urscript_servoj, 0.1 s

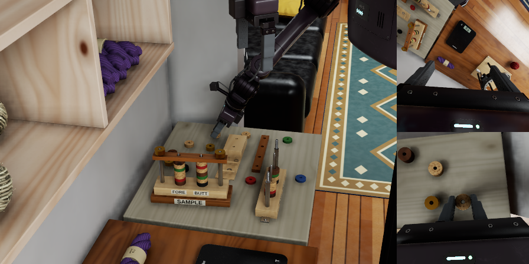R joints -24 51 -16 89 -7 -37 -99, 370 -470 33, 41 -29 -87, -54 -84 2, 30. L joints 147 22 -133 89 -78 52 142, 504 173 586, 0 0 -100, 0 100 0, 110. Torso joints 931. Base. Camera 902 1121 1014, -25 -83 -50, -95 31 -4
servoj([-0.4211, 0.8850, -0.2720, 1.5479, -0.1143, -0.6402, -1.7329]) # right
rq_move(185) # right
servoj([2.5742, 0.3756, -2.3300, 1.5510, -1.3571, 0.9049, 2.4780]) # left
rq_move(0) # left
set_torso([0.931])
set_base([0.000, 0.000, 0.0000])

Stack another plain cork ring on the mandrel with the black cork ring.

servoj([-0.4728, 0.8962, -0.2462, 1.7252, -0.1024, -0.8479, -1.7195]) # right
rq_move(208) # right
servoj([2.5762, 0.3756, -2.3313, 1.5498, -1.3586, 0.9069, 2.4750]) # left
set_torso([0.930])
set_base([0.000, 0.000, 0.0001])
